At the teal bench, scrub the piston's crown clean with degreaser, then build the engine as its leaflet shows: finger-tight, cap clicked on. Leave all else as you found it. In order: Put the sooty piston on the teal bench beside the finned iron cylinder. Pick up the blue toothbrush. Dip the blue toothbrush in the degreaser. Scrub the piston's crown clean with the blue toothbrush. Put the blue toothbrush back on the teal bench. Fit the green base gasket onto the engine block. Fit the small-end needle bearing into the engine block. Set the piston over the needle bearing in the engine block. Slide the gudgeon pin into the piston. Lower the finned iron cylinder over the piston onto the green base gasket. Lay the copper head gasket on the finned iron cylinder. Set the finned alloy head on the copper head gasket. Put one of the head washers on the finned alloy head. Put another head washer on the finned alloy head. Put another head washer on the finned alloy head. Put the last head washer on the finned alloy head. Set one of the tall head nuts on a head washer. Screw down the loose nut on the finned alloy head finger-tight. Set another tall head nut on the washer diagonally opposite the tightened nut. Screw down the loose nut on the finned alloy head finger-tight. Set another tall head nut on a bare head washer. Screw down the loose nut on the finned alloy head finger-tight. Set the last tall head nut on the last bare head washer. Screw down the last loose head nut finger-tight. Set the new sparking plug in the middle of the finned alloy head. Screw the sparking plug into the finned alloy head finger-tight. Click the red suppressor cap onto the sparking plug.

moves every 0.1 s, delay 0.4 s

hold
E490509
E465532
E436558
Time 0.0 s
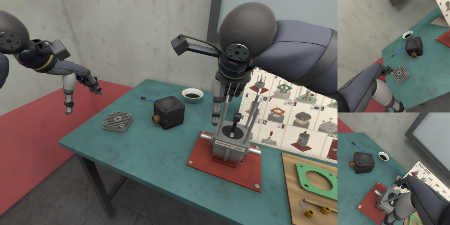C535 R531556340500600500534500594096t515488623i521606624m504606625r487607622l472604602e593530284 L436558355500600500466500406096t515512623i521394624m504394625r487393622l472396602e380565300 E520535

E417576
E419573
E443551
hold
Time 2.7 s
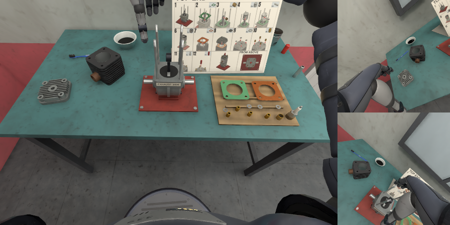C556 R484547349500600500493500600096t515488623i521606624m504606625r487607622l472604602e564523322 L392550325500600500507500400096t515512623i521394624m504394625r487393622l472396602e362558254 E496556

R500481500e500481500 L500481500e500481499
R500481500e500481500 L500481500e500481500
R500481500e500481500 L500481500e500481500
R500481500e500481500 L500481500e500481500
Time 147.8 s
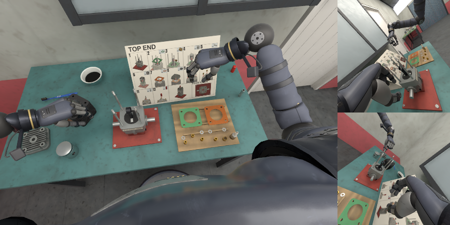C563 R527620348483598504401483502028t515525624i524568626m506568625r490540566l479539559e594609289 L425628313536591522423542453013t515476624i515439626m506456574r490460566l479461560e365573221 E484563

R509559489500494492500 Lt500494498i501506498m501500500
R508555490500495493500 Lt502482493i503515493m500500498r500499498l500499498
R506545492501496495500 Lt500500501i500498500m499500500r500501500l500499500
R504531495501497497500 Lt501494498i500506498m499500499r500500499l500500499
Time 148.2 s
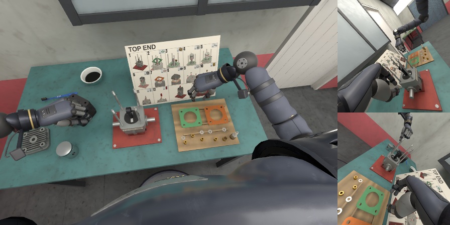C563 R532646343495600503400495494028t515525624i524568626m506568625r490540566l479539559e596612280 L425628313536591522423542453000t515464624i517447624m506456574r490460566l478461559e365573221 E484563

R502515498 Lt502485494i501515493m500500497r500500497l500500498
Lt500503501i499495502m500500501r500500501l500500501
Li499494502
Li499494502r500500502l500500502
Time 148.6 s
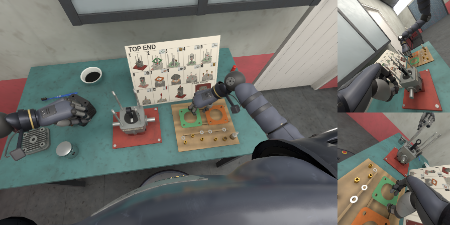C563 R535667339503600503401504487028t515525624i524568626m506568625r490540566l479539559e594614276 L425628313536591522423542453000t515461623i518448624m506456573r490460565l479460559e365573221 E484563

Lr500500501
Li500499500
hold
hold
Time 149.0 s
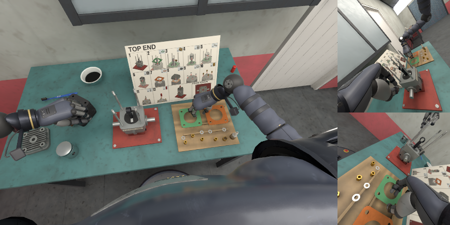C563 R535670339504600503401504486028t515525624i524568626m506568625r490540566l479539559e594615276 L425628313536591522423542453000t515462624i516445625m506457574r490460566l479461559e365573221 E484563

R501506500
R502512500
R501515500499501500500
R500514500
R500510500
R500507500
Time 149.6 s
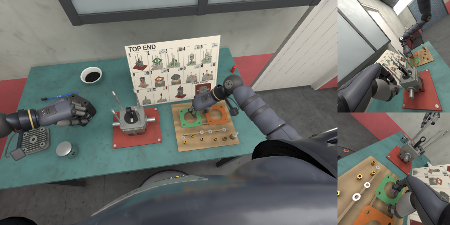C563 R536671339504600503401504486028t515525624i524568626m506568625r490540566l479539559e594615276 L425628313536591522423542453000t515463624i516444625m506456574r490460566l479461560e365573221 E484563

hold
hold
hold
Rt500505500i500494500m500495500
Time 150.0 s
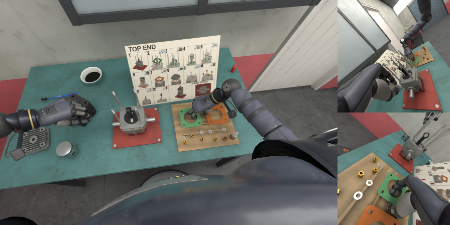C563 R536676339504600502401504487028t515525624i524568626m506568625r490540566l479539559e592616275 L425628313536591522423542453000t515463624i516444625m506456574r490460566l479461560e365573221 E484563

hold
Rt500505500i500494500m500495500
Rt500504500i500494500m500495500
Rt500499500i500499500m500495500
Rt500499500m500495500
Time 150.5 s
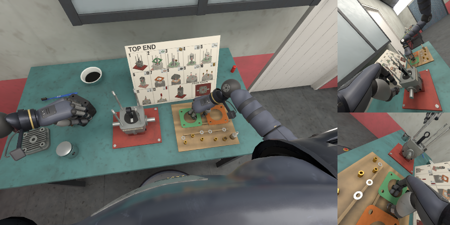C563 R536677339504600503401504487023t515527624i524565626m506566625r490540566l479539559e592616275 L425628313536591522423542453000t515463624i516444625m506456574r490460566l479461560e365573221 E484563

Rt501512497i499493498m500496498r500500499l500500499
Rt503524492i498488496m499493496r500500497l500500497
Rt503531488i498485494m499490494
Rt503527490i498486495r500500497l501500497
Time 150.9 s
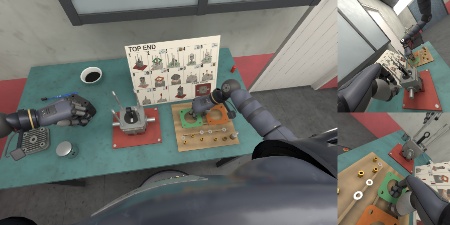C563 R536677339504600503401504487018t515528625i524561626m507561626r490540566l479539559e592616276 L425628313536591522423542453000t515463624i516444625m506456574r490460566l479461560e365573221 E484563

Rt502519492i499492497m500493497r500500497
Rt502520491i499492497m499492496r500500497l501501498
Rt502521491r500500497l500500498
Rt502522491r500500497l500500498
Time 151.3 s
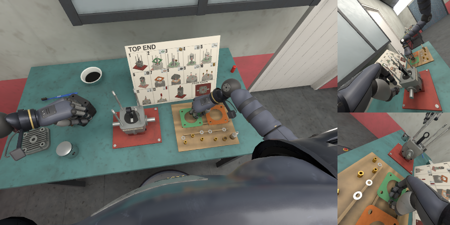C563 R536676339504600503401504487004t515536623i523554623m506557623r490540563l479539557e592616276 L425628313536591522423542453000t515463624i516444625m506456574r490460566l479461560e365573222 E484563

hold
R501501499i498492497r500501498l500501498
R501499499
R501496500
R500491500m500491496r499501499l500501499
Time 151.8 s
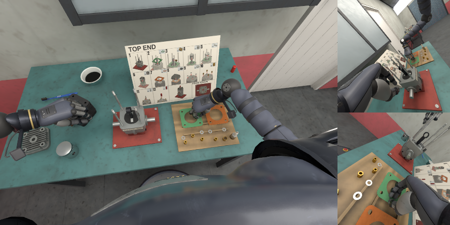C563 R536676339504600503401504487004t516537623i523554623m506557623r491540559l479540553e592616276 L425628313536591522423542453000t515463624i516444625m506456574r490460566l479461560e365573222 E484563

R500488500
R500488500
R500492500i499491496r500501499
hold
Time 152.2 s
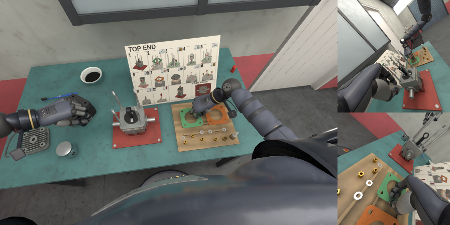C563 R536675339504600502401504487003t515537623i522554624m505558624r491541557l479541552e592616275 L425628313536591522423542453000t515463624i516444625m506456574r490460566l479461560e365573221 E484563

R500499500
hold
hold
hold
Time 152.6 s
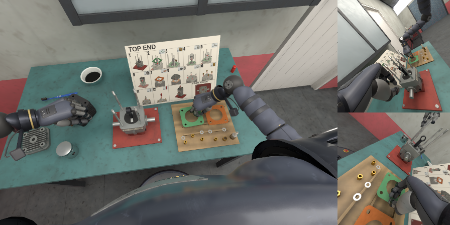C563 R536671339504600503401504487003t515538623i522554624m506558624r490542556l478541551e594615276 L425628313536591522423542453000t515463624i516444625m506456574r490460566l479461560e365573221 E484563

R498494500 L502500503495498497500
R495486499 L505499507490495494500
R491474499e500500501 L509498512483491491500
R488464498 L512498516477488487500
R485458498500501501500 L514499517473487485500
R485456498 L514499517472487485500
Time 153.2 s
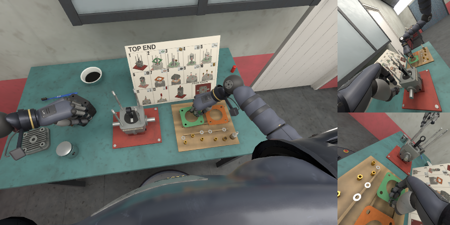C563 R535670339504600502401504487003t515538623i522554624m506558624r490542556l478541551e594614276 L425628313538591520424542451000t515463624i516444625m506456574r490460566l479461560e365573222 E484563

R485455497 L514498517473486485500
R485455497 L514499517473486485500
R484455497499501501500 L514500515474487485500e505505521
R484456497 L515502513476488487500
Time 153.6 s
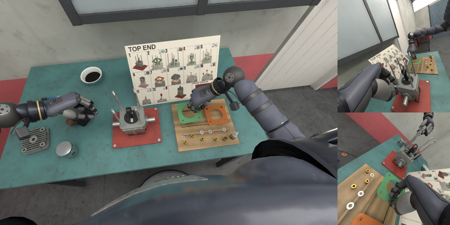C563 R531656338503600503401504488003t515538623i522554624m506558624r490542556l478541551e594614278 L431628318552585498440535428000t515463624i516444625m506456574r490460566l479461560e367577230 E484563

R483457497e487498522 L517506507484491491500
R481458496e483498524 L518509501492495495500
R477462496 L515509497496498498500
R472467495499501501500e484492529 L510507497
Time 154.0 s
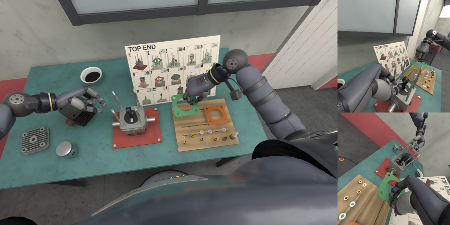C563 R524636337503600503401503488003t515538623i522554624m506558624r490542556l478541551e593612285 L438626324572567479462513408000t515463624i516444625m506456574r490460566l479461560e369581240 E484563

R466473494e484490529 L505504498
R462477493
R458480493500500501500
R456482493e472491526
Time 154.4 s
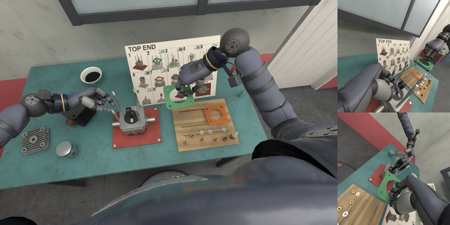C563 R516619336503600502401503489003t515538623i522554624m506558624r490542556l478541551e587611295 L445629326579556476471500404000t515463624i516444625m506456574r490460566l479461560e371583243 E484563

R456487492500501501500e473490523
R457493493
R456500492
R456506492500501502500
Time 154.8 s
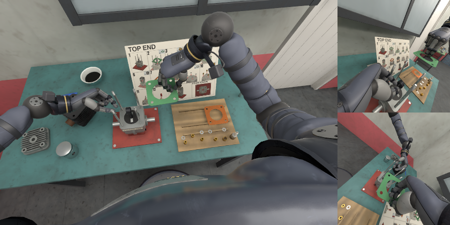C563 R500608333502600502401502490003t514538623i522554624m506558624r490542556l478541551e576608307 L446630325579556476471500404000t515463624i516444625m506456574r490460566l479461560e371584243 E484563

R463511493
R473513495
R486512498
R496510499
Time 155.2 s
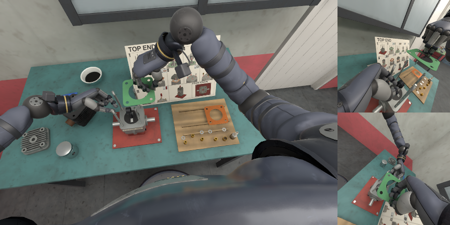C563 R481605329502600502400502490003t514538623i522554624m506558624r490542556l478541551e562605315 L446630325579556476471500404000t515463624i516444625m506456574r490460566l479461560e371584243 E484563

R500506500
hold
hold
hold
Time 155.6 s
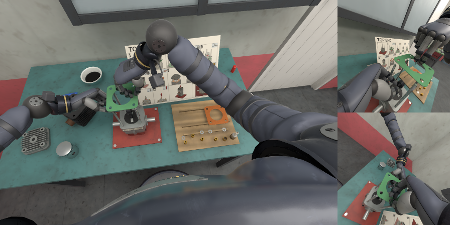C563 R469610327500600501400501491003t514538623i522554624m506558624r490542556l478541551e554607314 L446630325579556476471500404000t515463624i516444625m506456574r490460566l479461560e372584243 E484563

hold
hold
hold
hold
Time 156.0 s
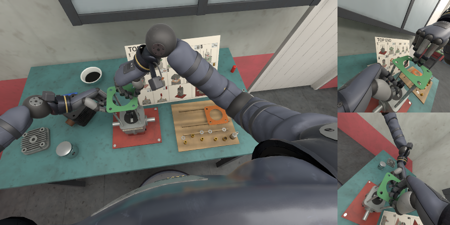C563 R468612327500600502400500491003t514538623i522554624m506558624r490542556l478541551e555607313 L446630325579556476471500404000t515463624i516444625m506456574r490460566l479461560e371584243 E484563

hold
R501501500
R501503501
R501504501499500501500
R501504501
R501503500500501501500
hold
